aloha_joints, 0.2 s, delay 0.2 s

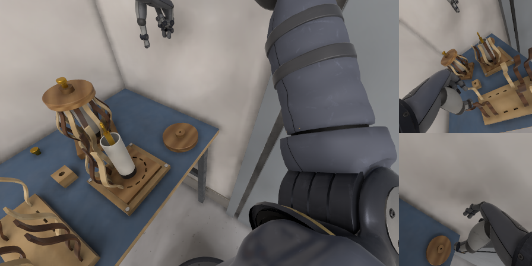R joints 129 26 -120 69 -91 102 -81, 625 -291 383, 0 0 -100, 34 -94 0, 72, tips 15 3 125, 24 90 126, 7 90 125, -10 40 66, -21 39 59. L joints 106 68 -93 97 121 -64 -36, 527 273 268, 4 -8 -100, -46 88 -9, 12, tips 15 -28 124, 15 -66 125, 7 -44 74, -10 -40 66, -21 -39 60. Torso joints 658. Base. Camera 113 -48 569, 53 -42 -73, -62 -79 0
[1.842, 1.181, -1.632, 1.695, 2.108, -1.124, -0.624, 0.12, 0.015, -0.028, 0.124, 0.015, -0.066, 0.125, 0.007, -0.044, 0.074, -0.010, -0.040, 0.066, -0.021, -0.039, 0.060, 2.260, 0.461, -2.102, 1.196, -1.588, 1.775, -1.420, 0.75, 0.015, 0.003, 0.125, 0.024, 0.090, 0.126, 0.007, 0.090, 0.125, -0.010, 0.040, 0.066, -0.021, 0.039, 0.059, 0.658, 0.000, 0.000, 0.000]

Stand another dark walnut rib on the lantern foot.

[1.741, 1.194, -1.628, 1.652, 2.152, -1.133, -0.824, 0.12, 0.015, -0.028, 0.124, 0.015, -0.066, 0.125, 0.007, -0.044, 0.074, -0.010, -0.040, 0.066, -0.021, -0.039, 0.059, 2.260, 0.461, -2.102, 1.196, -1.588, 1.776, -1.420, 0.75, 0.015, 0.004, 0.125, 0.024, 0.090, 0.126, 0.007, 0.090, 0.125, -0.010, 0.040, 0.066, -0.021, 0.038, 0.059, 0.658, 0.000, 0.000, 0.000]
